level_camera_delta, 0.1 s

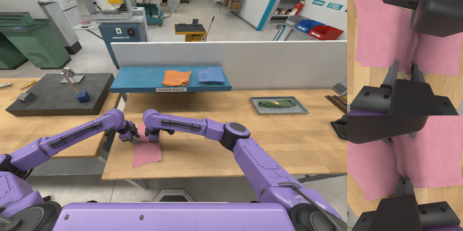R -103 615 297, -5 100 -1, -3 0 100, 4. L -212 609 302, 24 97 1, 3 0 -100, 35. Base. Head 0 52. Camera 630, 0 79 62, 100 0 0

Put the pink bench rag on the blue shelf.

R501502500500500500496 L501503500 B500500500
